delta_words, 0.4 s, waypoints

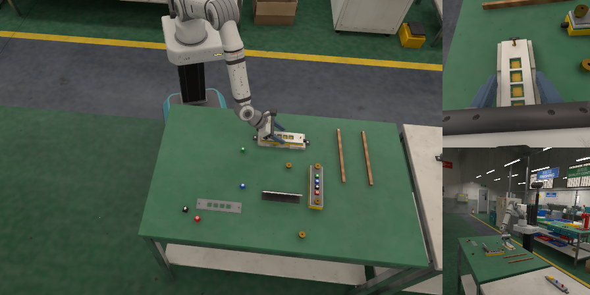R 270 1164 832, 77 63 -9, -11 0 -99, 60. Base. Camera 1206, 0 83 55, 100 0 0

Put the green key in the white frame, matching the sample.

R left 14 up 32 near 3 cw 1
